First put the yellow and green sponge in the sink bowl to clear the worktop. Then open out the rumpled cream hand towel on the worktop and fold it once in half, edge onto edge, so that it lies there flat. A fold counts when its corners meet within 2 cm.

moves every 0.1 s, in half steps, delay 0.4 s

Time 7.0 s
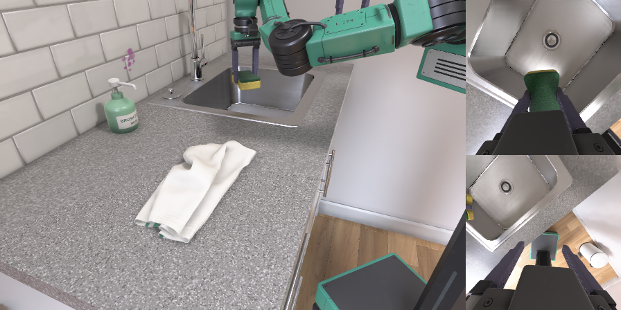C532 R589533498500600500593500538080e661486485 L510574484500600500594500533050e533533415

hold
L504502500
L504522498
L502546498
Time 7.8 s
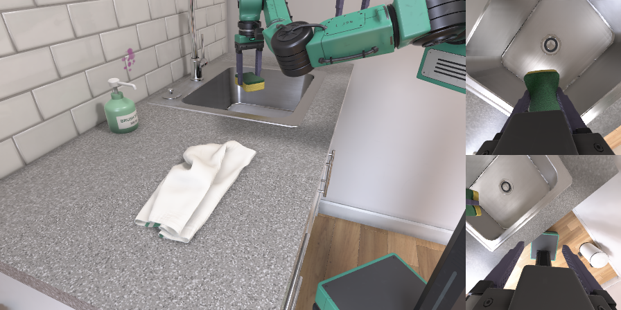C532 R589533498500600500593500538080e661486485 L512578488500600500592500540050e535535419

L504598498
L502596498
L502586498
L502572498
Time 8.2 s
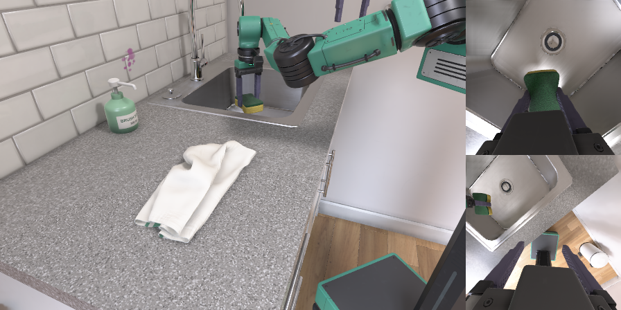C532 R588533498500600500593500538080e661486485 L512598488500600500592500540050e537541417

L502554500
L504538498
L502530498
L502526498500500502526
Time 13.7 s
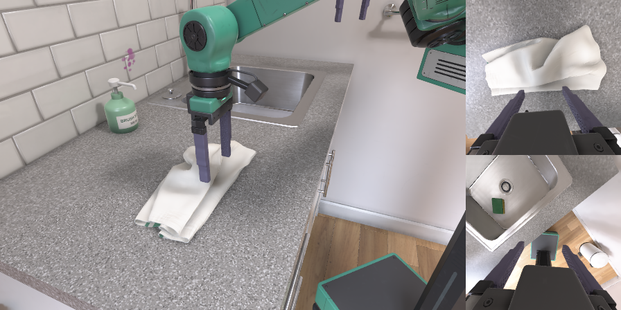C532 R589533498500600500593500538080e661486485 L492577368500600500539500592079e559487351

L502536500500500502500
L504520500
hold
L504498498
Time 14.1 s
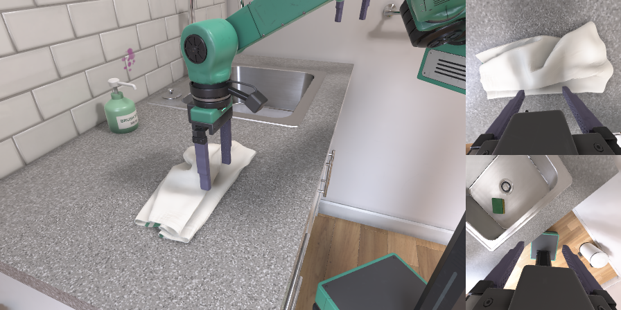C532 R589533498500600500593500538080e661486485 L492583368501600500539500592079e557489351

hold
hold
L500502498
L502508500
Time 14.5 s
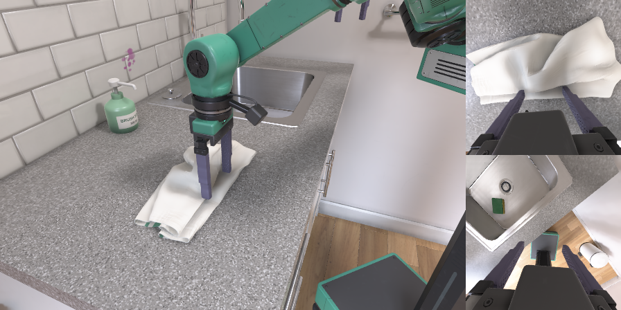C532 R588533498500600500593500538080e661486485 L492587368500600500539500592079e555490352

L502510500
L502510500
L502508498
L502508498
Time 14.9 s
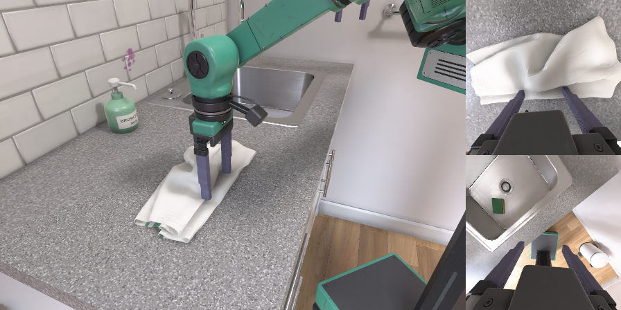C532 R589533498500600500593500538080e661486485 L492587368500600500539500592079e555490352

L502498500
hold
hold
hold
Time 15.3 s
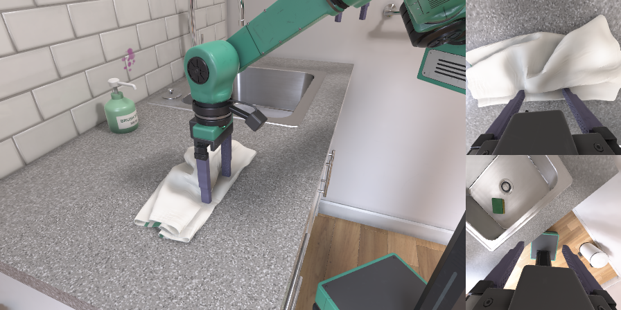C532 R589533498500600500593500538080e661486485 L492589368499600500539501592079e554491352

hold
hold
L516502482500500496500
L530504464498500490500
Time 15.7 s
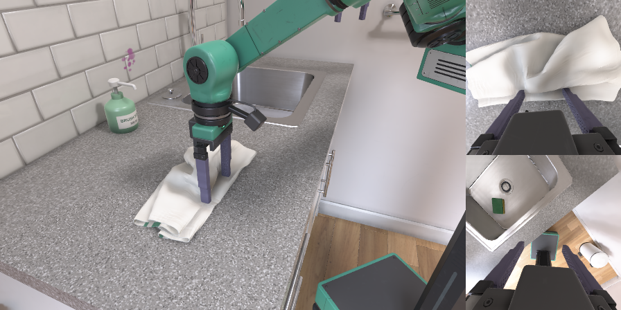C532 R588533498500600500593500538080e661486485 L492589368500600500539500592079e554491352

L544502448494500486500
L552502438494500484500
L554502434494500482500
L554502434494498482500
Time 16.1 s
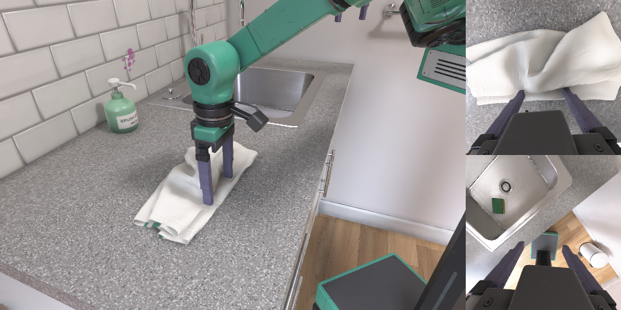C532 R589533498500600500593500538080e661486485 L494589366502600499539500592079e555491352

L554502434494498482500
L554502434494500480500
L554502434492500480500
L552502436494500482500
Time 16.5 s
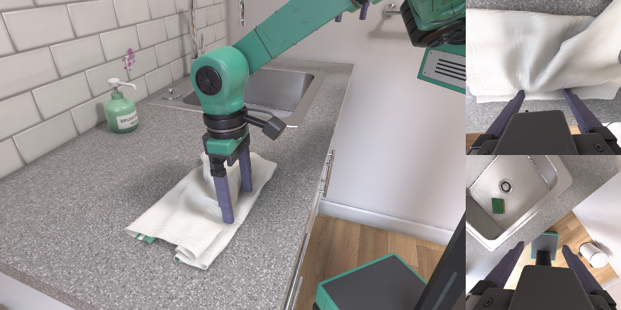C532 R589533498500600500593500538080e661486485 L504589353513599494539500592079e558489350

L544502446496500486500
L534502460496500488500
L522502476
hold
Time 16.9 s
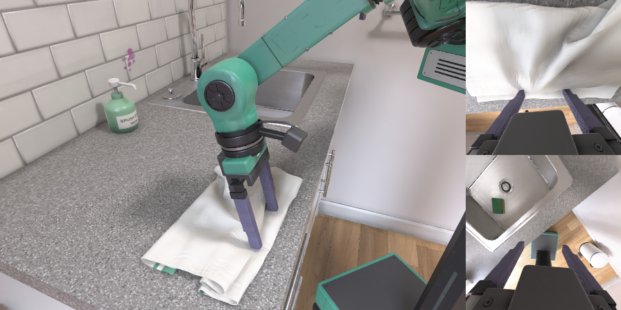C532 R589533498500600500593500538080e661486485 L515589340525596489539500592079e560488349

hold
hold
hold
L504480498
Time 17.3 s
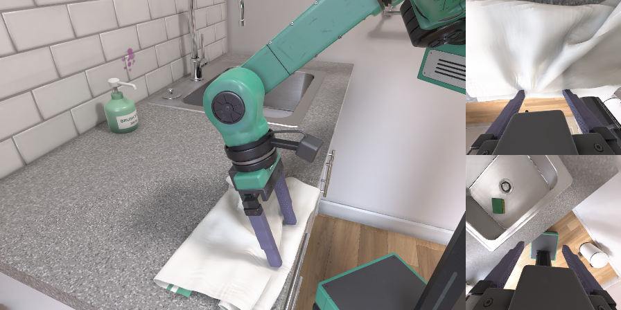C532 R589533498500600500593500538080e661486485 L520589333531594487539500592079e561488349

L500458500
L486446506502500506500
L468448516506500512500
L444468526510500518500
L422492534512500526500
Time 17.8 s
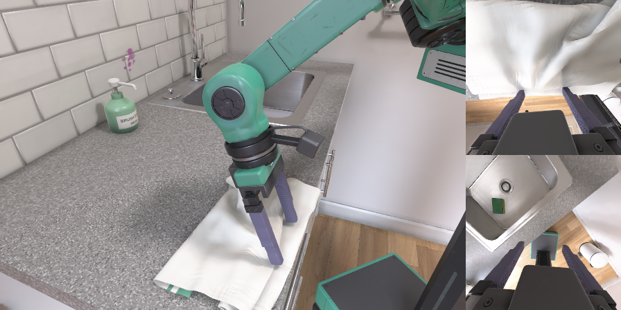C532 R588533498500600500593500538080e661486485 L520586332532594487539500592079e562487349

L414504536512500528500
L420506534512498528500
L436502528510500524500
L456500518506500518500
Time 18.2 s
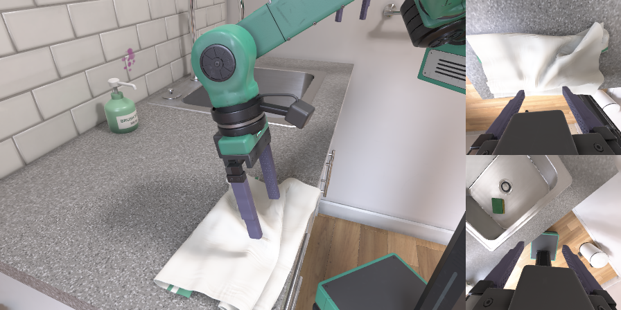C532 R589533498500600500593500538080e661486485 L510577337521597492539499592079e564485349

L480500510
L496498502502500504500
hold
hold
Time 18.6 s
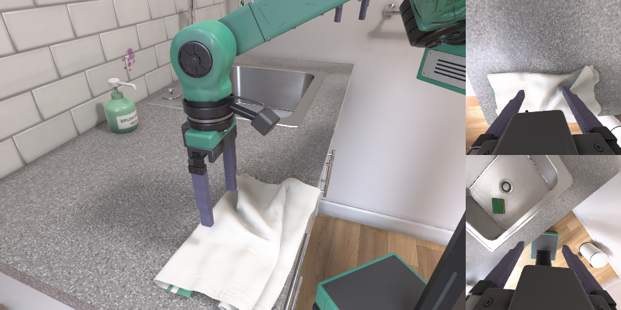C532 R588533498500600500593500538080e661486485 L494578344503600499539499592079e561489348

L506520484
L510540472
L510540474
L510532480
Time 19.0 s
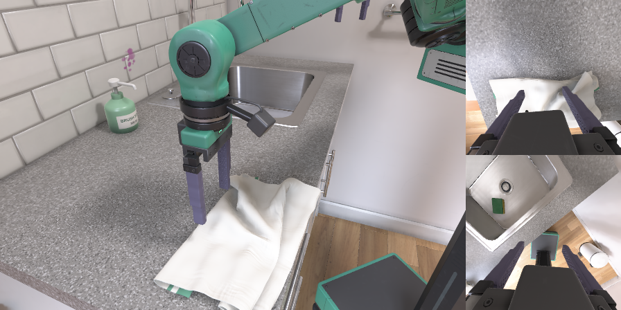C532 R589533498500600500593500538080e661486485 L492579345500600501539499592079e561490348

L508526488
L510518494498500498500
L530508490496500490500
L556502482492500482500
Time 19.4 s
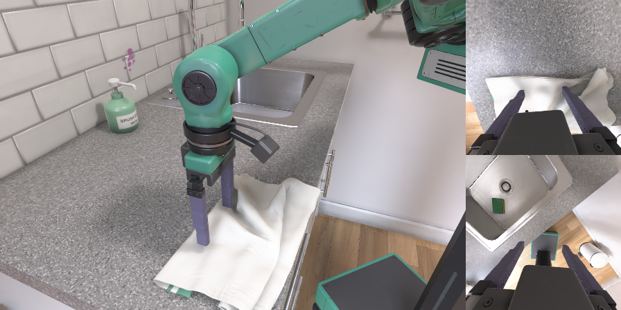C532 R588533498500600500593500538080e661486485 L493586340500600501539499592079e560493347

L578502474490500474500
L592500468488500468500
L582500472488500472500
L564500480492500478500
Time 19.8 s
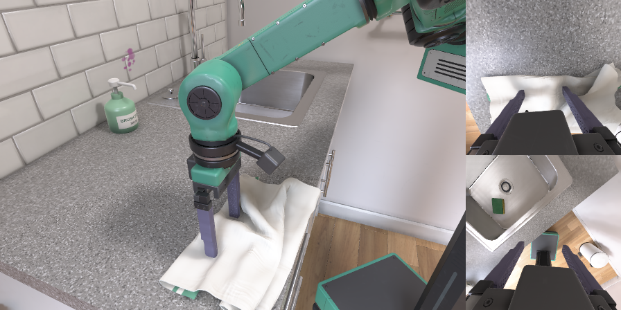C532 R589533498500600500593500538080e661486485 L498589338505600498539500592079e559494347

L538502488496500486500
L516502494
hold
hold
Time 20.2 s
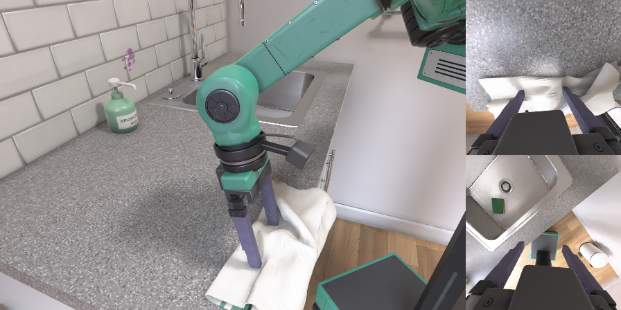C532 R589533498500600500593500538080e661486485 L514589332524597490539500592079e561490348

L504502500
hold
hold
hold
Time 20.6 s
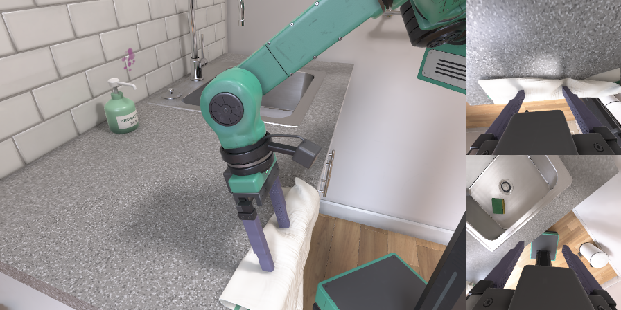C532 R589533498500600500593500538080e661486485 L517589331527595489539500592079e561489348

hold
hold
hold
hold
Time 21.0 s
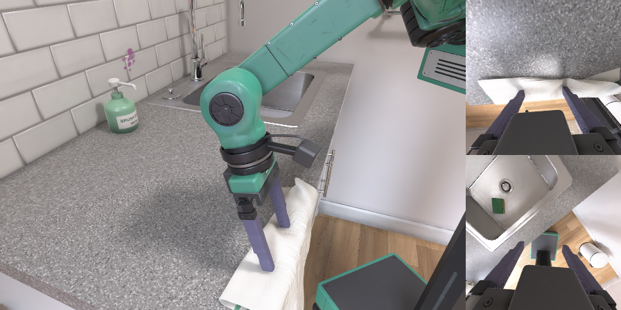C532 R589533498500600500593500538080e661486485 L517589331528595489539500592079e561489348

hold
hold
hold
hold
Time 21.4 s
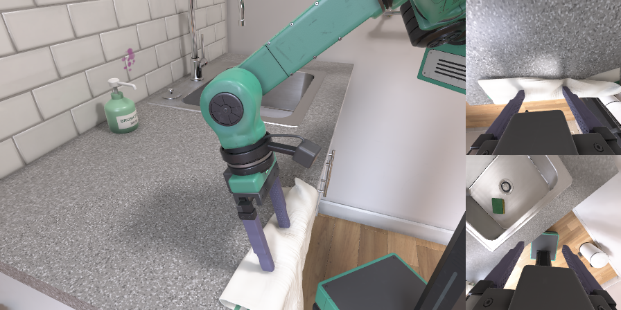C532 R589533498500600500593500538080e661486485 L517589331528595488539500592079e561489348

hold
hold
hold
hold
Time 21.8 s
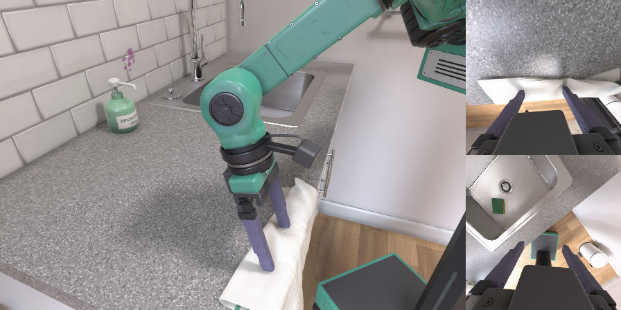C532 R589533498500600500593500538080e661486485 L517589331528595488539500592079e561489348

L480504512502500506500
L454504526506500512500
L434504536510502518500
L422504542510504520500
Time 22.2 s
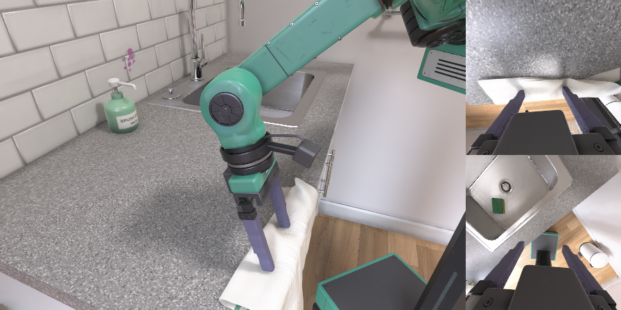C532 R589533498500600500593500538080e661486485 L517589331528595488539500592079e561489348

L418504544510506522500
L416504548510506522500
L420504548512508522500
L420504550512512522500
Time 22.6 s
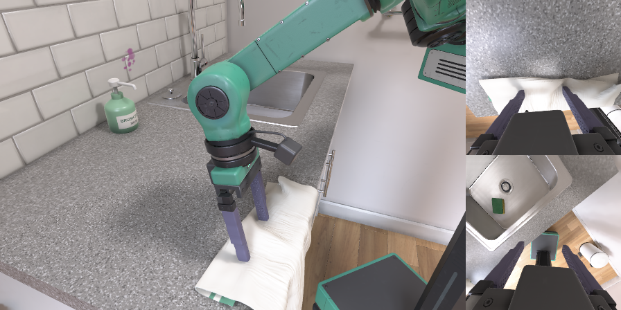C532 R589533498500600500593500538080e661486485 L506589337518598492540500592079e559491348

L422502554512514520500
L424502556512516518500
L426502556512518518500
L428502560512522518500
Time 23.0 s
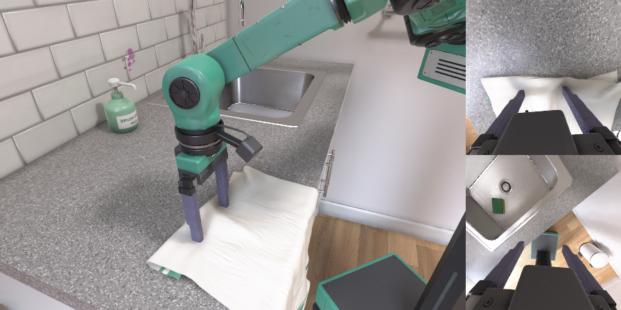C532 R589533498500600500593500538080e661486485 L489589346503600499545500589079e554496350

L434502566512526516500
L442502570510528512500
L458502574508532508500
L474502574504534504500
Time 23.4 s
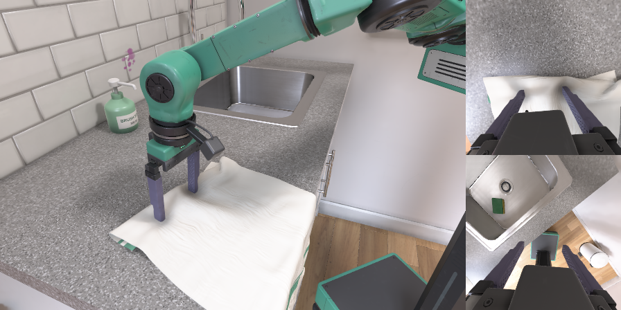C532 R589533498500600500593500538080e661486485 L472589358490599507556500583079e548501353

L494502572500534500500
L510502566496536496500
L522504560492536494500
L530504558490534494500
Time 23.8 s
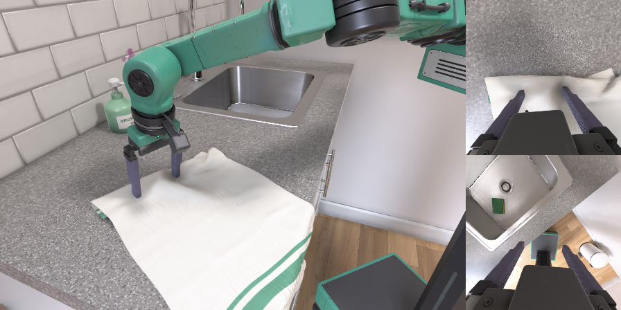C532 R589533498500600500593500538080e661486485 L461589373485598516573500568079e542508359

L538504556488532494500
L540504556486532494500
L542504556488534494500
L546504556490534496500
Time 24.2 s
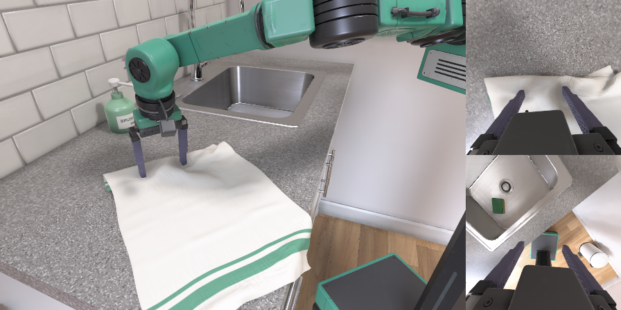C532 R589533498500600500593500538080e661486485 L463589387492599514588500547079e538510363

L550504558490534498500
L552504558492536498500
L556504558494536498500
L560504562498536498500
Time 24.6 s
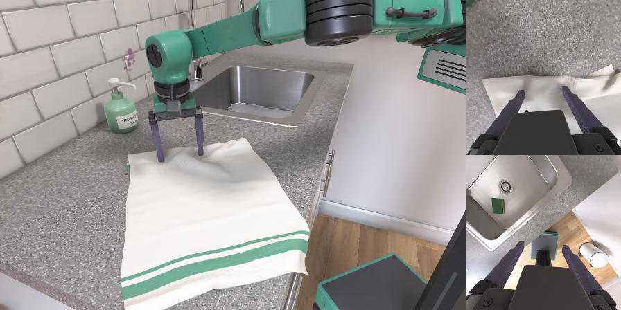C532 R589533498500600500593500538080e661486485 L471589399499600505597500524079e537509365

L562504564500534498500
L560504566500530500500
L556504572500526498500
L550504576500522498500
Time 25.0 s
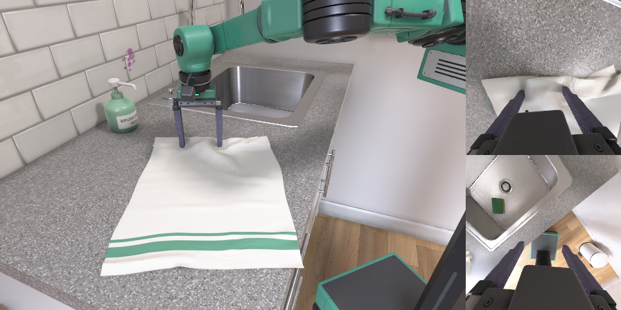C532 R589533498500600500593500538080e661486485 L482589411500600500600500498079e537509365

L544504578502518500500
L540504576500514498500
L532504566500512498500
L526504552502508500500
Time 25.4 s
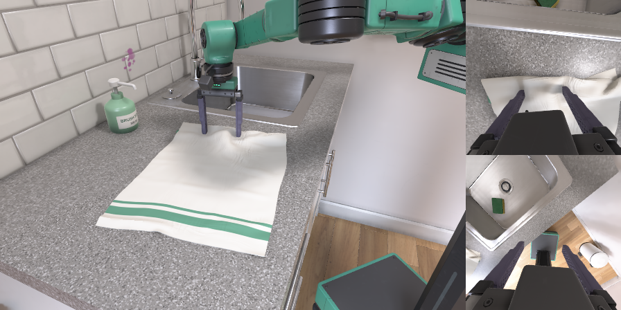C532 R589533498500600500593500538080e661486485 L493589426500600499597500477079e536510367

L516504528
L508504508500502498500
hold
hold
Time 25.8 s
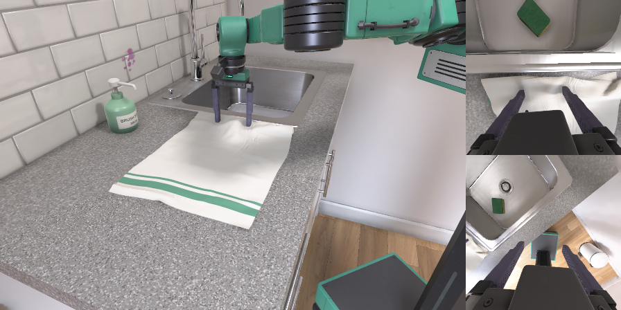C532 R589533498500600500593500538080e661486485 L500589441500600500595500467079e532514375

L504492500
L506484500500500500490
L514482496500500500490
L524484490500500500460
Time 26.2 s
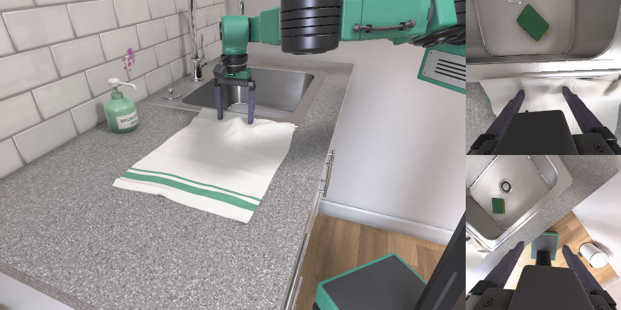C532 R589533498500600500593500538080e661486485 L501589444500600500594500466079e531515377

L526488486500500500460
L524496488500500500460
L516506492500500500469
L506514498
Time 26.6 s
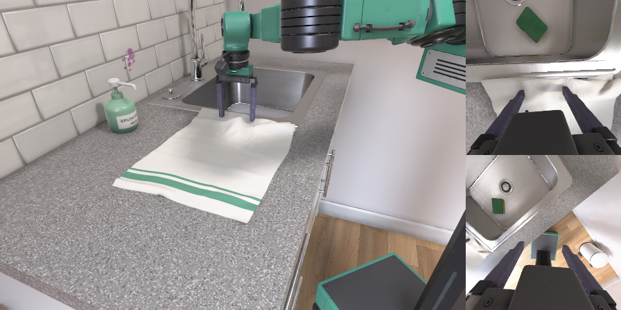C532 R588533498500600500593500538080e661486485 L503587443500600500594500466079e531515376

L502516500
L502514500500500500489
L504508502
L506504504500500500490
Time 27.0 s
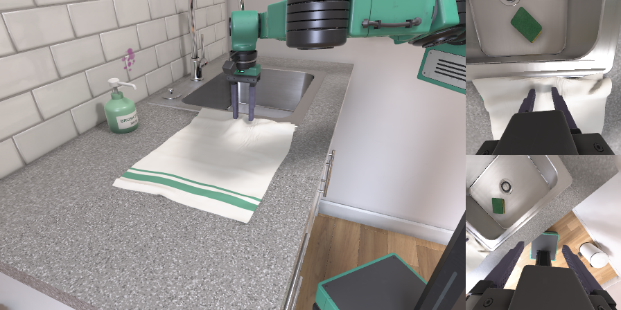C532 R589533498500600500593500538080e661486485 L507587441500600500594500466033e533513373

L506504506
L506504506500500498494
L506504508500500498494
L506500508500500500500
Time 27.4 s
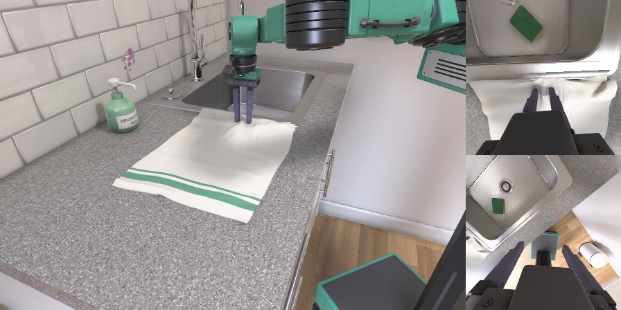C532 R589533498500600500593500538080e661486485 L507589442500600500594500466012e532513373

L504486516500498500500
L504472528500496500500
L504472544500496500500
L504480556500494500500
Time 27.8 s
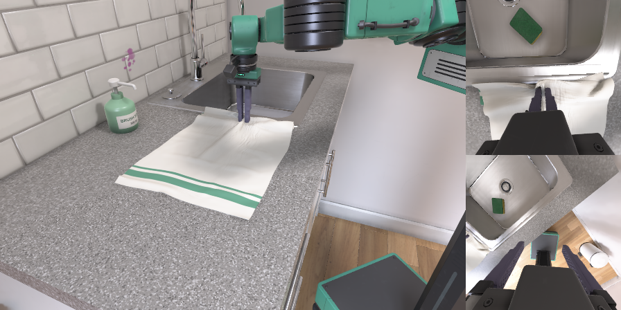C532 R589533498500600500593500538080e661486485 L507589443500600500594499466007e532514375

L504488564500494500500
L502496566500494502500
L502506564502494502500e494522562
L504512560e498518558
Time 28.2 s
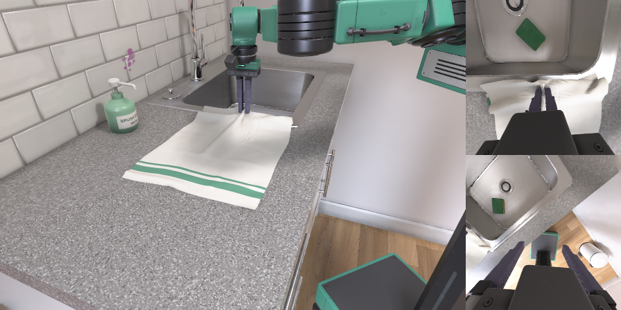C532 R588533498500600500593500538080e661486485 L508585451501600500595499469007e530516379

L504514550500498500500e502516552
L504516536500498500500
L502508520502498502500
hold
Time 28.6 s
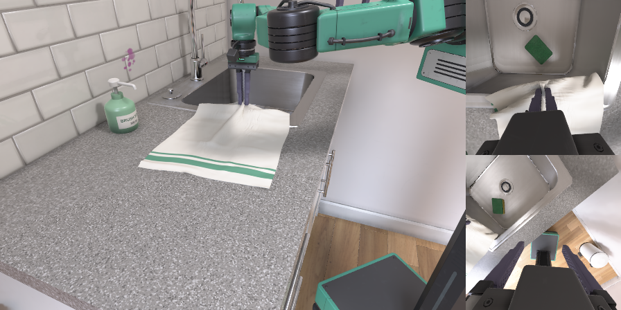C532 R588533498500600500593500538080e661486485 L507585466501600500596499473007e528522392

hold
hold
hold
hold
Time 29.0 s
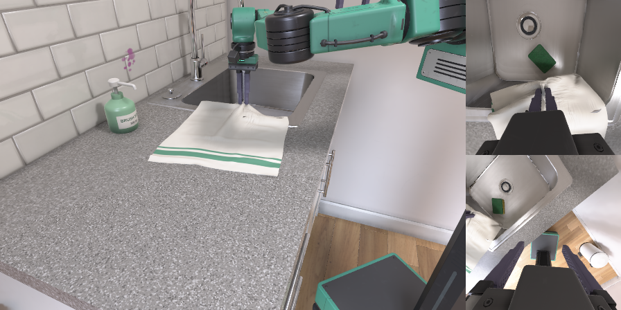C532 R588533498500600500593500538080e661486485 L508588473501600500597499474007e528525401

hold
hold
hold
hold
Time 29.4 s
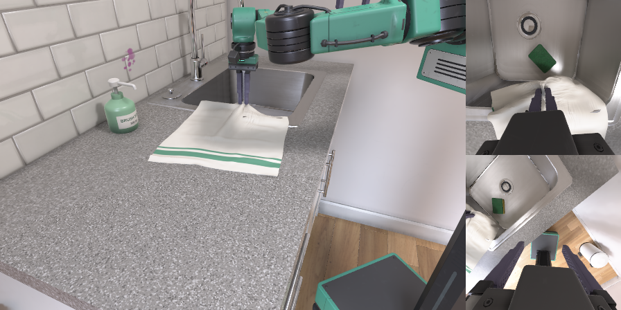C532 R589533498500600500593500538080e661486485 L508588473500600500597500474007e528525401

hold
hold
hold
hold
